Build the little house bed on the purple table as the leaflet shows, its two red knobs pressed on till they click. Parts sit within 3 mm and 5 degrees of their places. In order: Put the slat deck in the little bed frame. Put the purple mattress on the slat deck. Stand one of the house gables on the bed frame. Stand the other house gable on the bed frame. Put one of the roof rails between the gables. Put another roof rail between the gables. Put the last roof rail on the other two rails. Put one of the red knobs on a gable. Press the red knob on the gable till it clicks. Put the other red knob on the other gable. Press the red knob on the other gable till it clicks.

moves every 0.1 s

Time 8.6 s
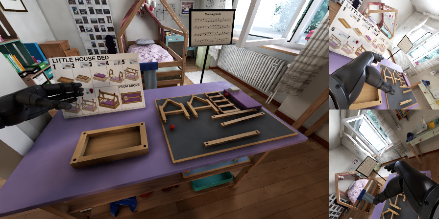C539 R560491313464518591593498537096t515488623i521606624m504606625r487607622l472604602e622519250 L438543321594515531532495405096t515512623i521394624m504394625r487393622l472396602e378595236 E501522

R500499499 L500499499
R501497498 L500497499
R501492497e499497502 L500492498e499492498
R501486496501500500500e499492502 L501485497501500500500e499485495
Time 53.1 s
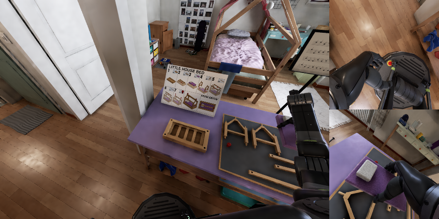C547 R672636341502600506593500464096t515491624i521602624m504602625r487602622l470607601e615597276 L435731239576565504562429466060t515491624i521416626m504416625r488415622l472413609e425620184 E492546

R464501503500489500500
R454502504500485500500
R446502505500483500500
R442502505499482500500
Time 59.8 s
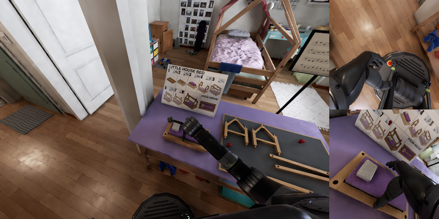C547 R534656353495600502535500594096t512480620i523619618m504622622r486620617l470609599e583623274 L435731239576565504562429466060t515491624i521416626m504416625r488415622l472413609e425620184 E492546

R501491500t503516505i498484507m500481503r501484505l502494504
R503481500501501501500t503521505i498479508m500476504r501479505l502489506
R513474499504504501500t502522504i499478506m500476503r501478504l502488507
R525475498508508501500t501514501i500484502m500487501r500486501
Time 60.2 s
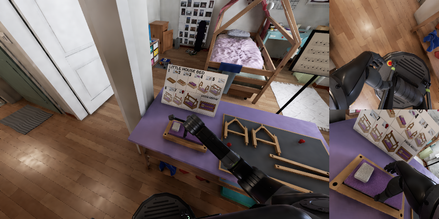C547 R536649352494600504537498593085t515499625i521599626m504600626r487600622l472599605e585623274 L435732239576565504562429466060t515491624i521416626m504416625r488415622l472413609e425620184 E492546

R534483496511511501500t500508500i500489500m500489500r500488500l501495502
R540492494513514501500t500506499i500490499m500489499r500489500l501492503
R542498494513515501500t500507500i500490500m500489500r500489500l500492503e525498470
R542499494514515501500t500509500i500489500m500488500r500488500l500489502
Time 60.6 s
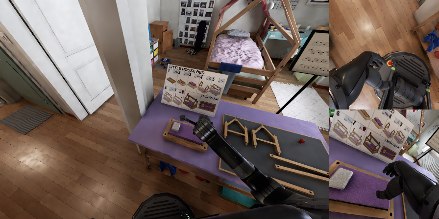C547 R551645351495597522553484583061t515509624i521584625m504585625r488585622l473590609e593622264 L435731239576565504562429466060t515491624i521416626m504416625r488415622l472413609e425620184 E492546

R541498495514514501500t500510500i500488500m500488500r500488500l500487500
R541499495514514501500t500509500i500488500m500488500r500488500l500489500
R542499495514515501500t500509500i500495500m500495500r500495500l500490499e515496472
R542499495513515501500t500502500i500496500m500495500r500496500l500495500
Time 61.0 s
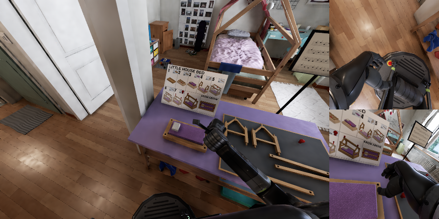C547 R568644349499591542569470566036t515521625i521571626m504572625r487571622l472576609e600621252 L435731239576565504562429466060t515491624i521416626m504416625r488415622l472413609e425620184 E492546

R545498495512516502500t500503500l500496500
R547498495511516503500t500502499i500497499
R552498495507516505500t501510498i500494499m500497499e511492481
R556497495504517508500t500502500i501500500m501500500e514489486
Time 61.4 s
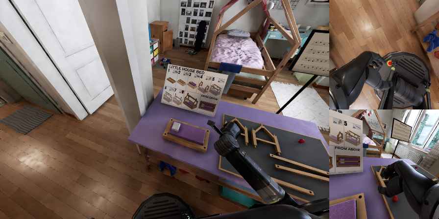C547 R588643347506584554583466544028t515525624i521568625m504569625r488570622l472572609e605619243 L435731239576565504562429466060t515491624i521416626m504416625r488415622l472413609e425620184 E492546

R558496496502517510500i500502501m500501500e514489489
R557497496501516510500e511491491
R557496496499516509500t500498500e510491494
R557496495498517509500e509491499
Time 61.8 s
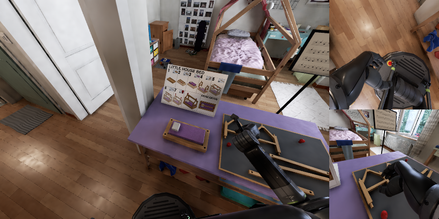C547 R611641345506584554595478524030t515525624i521570626m504570625r488570622l472572609e610614239 L435731239576565504562429466060t515491624i521416626m504416625r488415622l472413609e425620184 E492546

R555496496495517509500e509492507
R551496497492517508500e509492514
R548495498489516506500e510491522
R545495499486515505500e510489526
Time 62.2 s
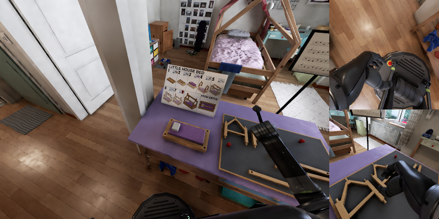C547 R633640343508589544599490502030t515524624i521570626m504570625r488570622l472572609e613611244 L435731239576565504562429466060t515491624i521416626m504416625r488415622l472413609e425620185 E492546

R543496499486514505500e510487529
R542495499486514505500
R542496499486514506500
R542496499486514506500
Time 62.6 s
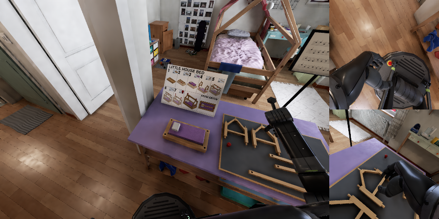C547 R651639342507597524599497484030t515524624i521570626m504570625r488570622l472572609e617606256 L435731239576565504562429466060t515491624i521416626m504416625r488415622l472413609e425620184 E492546

R542498499486514505500
R540502499487513505500
R533516499489511504500
R524528499492508502500
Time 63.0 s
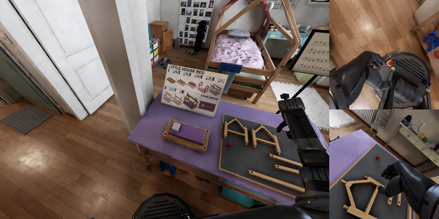C547 R666641340502600506594500467030t515524624i521570626m504570625r488570622l472572609e617599271 L435731239576565504562429466060t515491624i521416626m504416625r488415622l472413609e425620184 E492546

R512531500
R504524501499502500500
R499513501
R499505500
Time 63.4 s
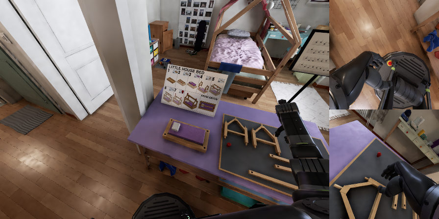C547 R670651340500600502593500463030t515524624i521570626m504570625r488570622l472572609e614599276 L435731239576565504562429466060t515491624i521416626m504416625r488415622l472413609e425620184 E492546

hold
hold
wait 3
R498498501
hold
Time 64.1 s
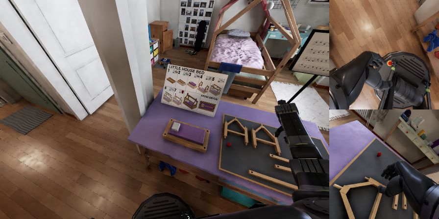C547 R670652340501600502593500463030t515524624i521570626m504570625r488570622l472572609e614599276 L435731239576565504562429466060t515491624i521416626m504416625r488415622l472413609e425620184 E492546

hold
hold
R498507501
R498515501499500500500
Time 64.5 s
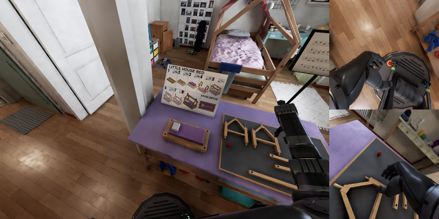C547 R669653340501600502593500463030t515524624i521570626m504570625r488570622l472572609e614600276 L435731239576565504562429466060t515491624i521416626m504416625r488415622l472413609e425620184 E492546

R498520501
R499521501
R499518501
R500513501
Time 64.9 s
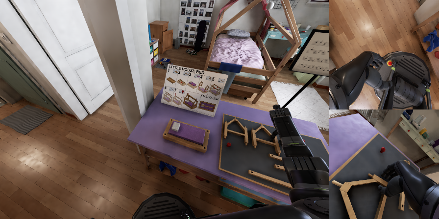C547 R670661340500600501593500463030t515524624i521570626m504570625r488570622l472572609e611601278 L435731239576565504562429466060t515491624i521416626m504416625r488415622l472413609e425620184 E492546

R499507500
hold
R499499501
hold
hold
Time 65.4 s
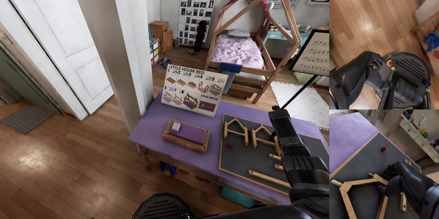C547 R670663340501600501593500463030t515524624i521570626m504570625r488570622l472572609e610601279 L435731239576565504562429466060t515491624i521416626m504416625r488415622l472413609e425620184 E492546

Rt501512500i501493500r500490500
hold
Ri500493500
Rt500505500i499493500
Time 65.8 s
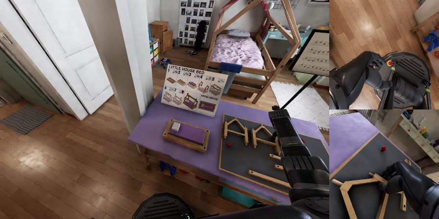C547 R669663340501600501593500463018t516534625i521563626m504570625r487562622l472572609e610601279 L435731239576565504562429466060t515491624i521416626m504416625r488415622l472413609e425620184 E492546

Rt500506500i499493500r500497499
Rt500510498i500492499r500496498
Rt501513497i500490498r501495497
Rt501515495i500489497r501494497
Rt501516494r501494497
Rt500515495r501493498
hold
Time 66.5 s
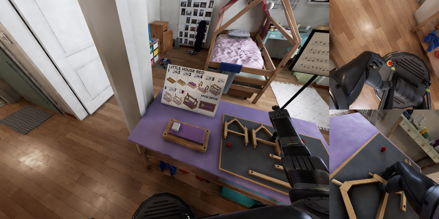C547 R670663340501600501593500463016t516534625i522560627m504570625r488560621l472572609e611601279 L435731239576565504562429466060t515491624i521416626m504416625r488415622l472413609e425620184 E492546

hold
R499490501
R498479501
R494463501502499500500e514495486
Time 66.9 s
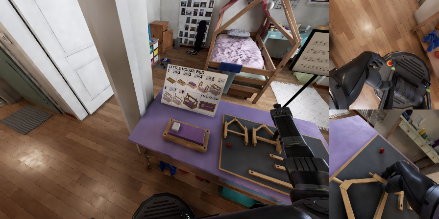C547 R669658340501600501593500463016t516534625i522560627m504570625r488558621l472572609e611601277 L435731239576565504562429466060t515491624i521416626m504416625r488415622l472413609e425620184 E492546

R487455503504497502500
R472457506508494504500
R457466509512490506500
R448473510515488507500
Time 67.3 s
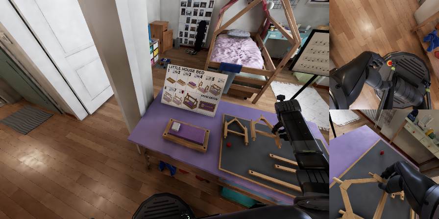C547 R656642343495599514596509473016t516534625i522560627m504570625r488558621l472572609e616602268 L435731239576565504562429466060t515491624i521416626m504416625r488415622l472413609e425620184 E492546

R447475511516488507500
R447476511515488507500e495513480
R447477511515488507500e493513484
R447478512515488508500e491514486
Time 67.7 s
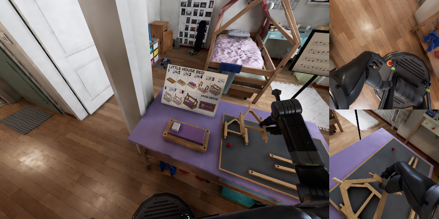C547 R635633348482593533597521492016t516534625i522560627m504570625r488558621l472572609e614607260 L435731239576565504562429466060t515491624i521416626m504416625r488415622l472413609e425620184 E492546

R447480512516488508500
R448481512516487507500
R447483512516487507500
R447485512516488507500
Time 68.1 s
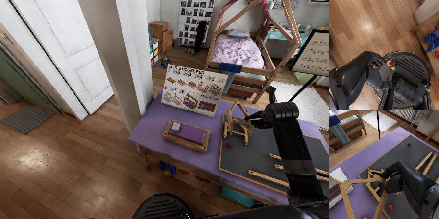C547 R614625353467581548594530515016t516534625i522560627m504570625r488558621l472572609e608614256 L435731239576565504562429466060t515491624i521416626m504416625r488415622l472413609e425620184 E492546

R448489512515488507500e483515492
R448492512515488507500e483515491
R448494513515488507500e481515491
R448496513516488507500
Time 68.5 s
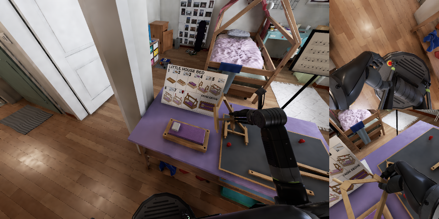C547 R592622358451566557587533537016t516534625i522560627m504570625r488558621l472572609e601620253 L435731239576565504562429466060t515491624i521416626m504416625r488415622l472413609e425620184 E492546

R448498513516488507500
R449501512516488507500
R448502513515488507500
R448502513515488507500
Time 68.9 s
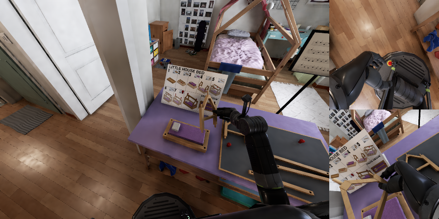C547 R571621363436548560576530558016t516534625i522560627m504570625r488558621l472572609e591626250 L435732239576565504562429466060t515491624i521416626m504416625r488415622l472413609e425620184 E492546

R449501513516488507500
R449502513516488507500e484507496
R448503514516488507500
R449503514515488507500
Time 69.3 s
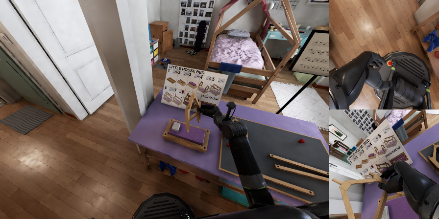C547 R549621368422528556562521575016t516534625i522560627m504570625r488558621l472572609e584629249 L435731239576565504562429466060t515491624i521416626m504416625r488415622l472413609e425620184 E492546

R448503515515488507500
R448502515516488507500
R448502515516488507500
R451502514515488506500
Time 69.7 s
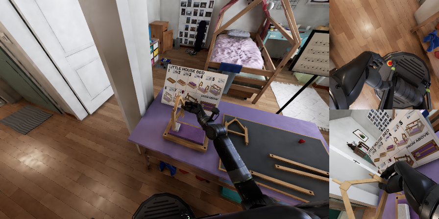C547 R528621373412508546547508588016t516534625i522560627m504570625r488559621l472572609e582629255 L435731239576565504562429466060t515491624i521416626m504416625r488415622l472413609e425620184 E492546

R455503514513489506500
R469509510509493504500
R483513507505496502500
R494510503
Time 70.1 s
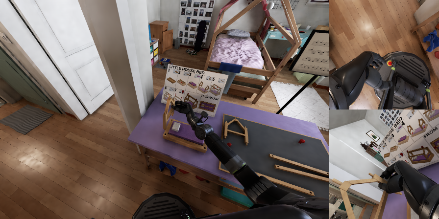C547 R516624376407499538538500593016t516534625i522560627m504570625r488559621l472572609e587624266 L435731239576565504562429466060t515491624i521416626m504416625r488415622l472413609e425620184 E492546

hold
R500501501
hold
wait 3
R501500501
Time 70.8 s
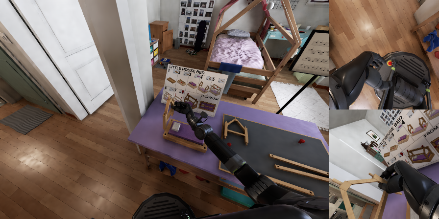C547 R516624376407499538538500593016t516534625i522560627m504570625r488559621l472572609e588624268 L435731239576565504562429466060t515491624i521416626m504416625r488415622l472413609e425620184 E492546

R501501501
hold
hold
hold
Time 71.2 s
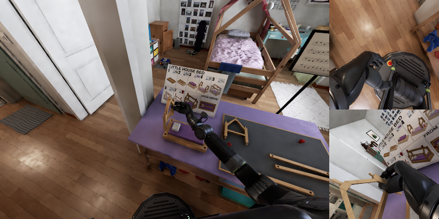C547 R516625376407499538538500593016t516534625i522560627m504570625r488559621l472572609e588624268 L435731239576565504562429466060t515491624i521416626m504416625r488415622l472413609e425620184 E492546

R500506502501499501500
R501512502502498501500
R502517502503498501500
R502518502503499502500
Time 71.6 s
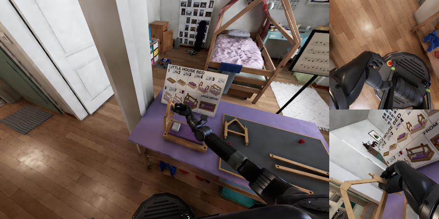C547 R516630376407497536536497593016t516534625i522560627m504570625r488559621l472572609e592620272 L435731239576565504562429466060t515491624i521416626m504416625r488415622l472413609e425620184 E492546

R501515501
R500511501
R499507501
R499506501
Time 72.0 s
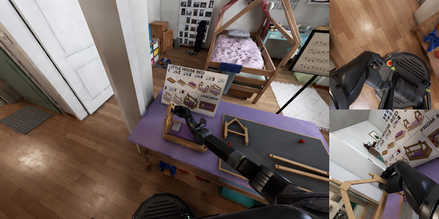C547 R516634376407495536536496593016t516534625i522560627m504570625r488559621l472572609e592619274 L435731239576565504562429466060t515491624i521416626m504416625r488415622l472413609e425620184 E492546

hold
hold
hold
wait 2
R500502501
